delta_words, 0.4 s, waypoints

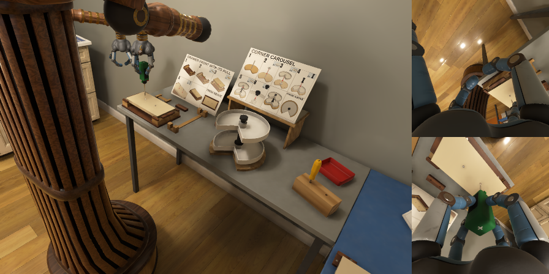R -314 606 1490, 0 100 2, -77 -1 64, 35, tips 0 -28 178, 28 2 179, -1 27 178, -27 1 178. L -499 678 1723, 0 100 0, 64 0 76, 20, tips 0 20 163, 146 0 157, 0 -19 163, -146 0 157. Base. Camera 866, 5 58 81, 100 -9 0

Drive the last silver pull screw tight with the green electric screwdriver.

R left 1 down 19 away 1 tipaway 0 close 15t497520489i471500483m501468480r531503482 L right 0 open 1t500500500i500500500m500500500r501500500 B500500500
